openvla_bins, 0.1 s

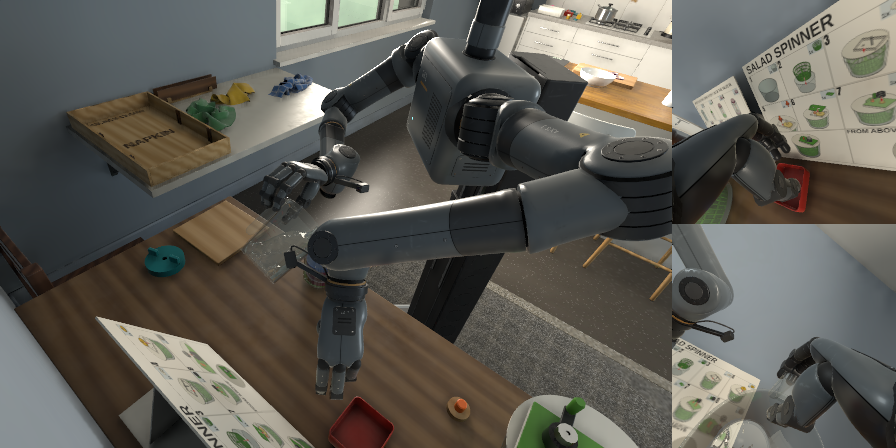R -108 -28 732, -53 81 -25, -31 -46 -83, 39, tips 16 16 124, 26 71 124, 6 72 125, -14 64 121. L -14 239 608, -10 75 66, -2 -66 75, 38, tips 16 -19 124, 26 -74 124, 6 -74 125, -13 -40 66. Base. Camera 747, 10 -75 -65

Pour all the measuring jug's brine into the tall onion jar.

129 127 128 127 126 130 65 128 128 128 128 128 128 128 128 128 128 128 128 128 128 128 128 128 128 101 128 128 128 128 128 128 128 128 128 128 128 128 128 128 128
